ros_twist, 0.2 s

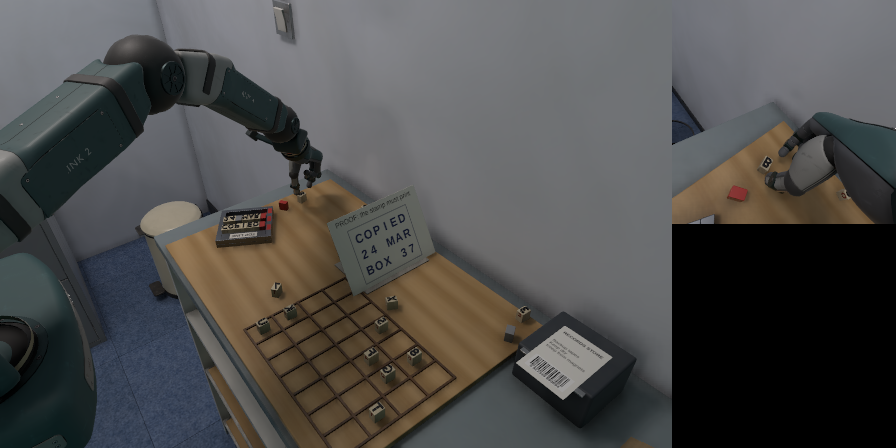R 675 403 60, -13 14 -98, 96 28 -9, 16, tips 15 25 125, 15 68 125, 6 43 74. Base. Camera 207 -482 655, 43 69 -58, 82 -57 -6

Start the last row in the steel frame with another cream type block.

twist: {linear: {x: 0.001, y: 0.006, z: -0.006}, angular: {x: 0.00, y: 0.00, z: 0.00}}
gripper: {position: 0.016}
thumb: {thumb_x: 0.000, thumb_y: 0.000, thumb_z: 0.000}
index: {index_x: 0.000, index_y: 0.000, index_z: 0.000}
middle: {middle_x: 0.000, middle_y: 0.000, middle_z: 0.000}
cmd_vel: {linear: {x: 0.000, y: 0.000}, angular: {z: 0.00}}
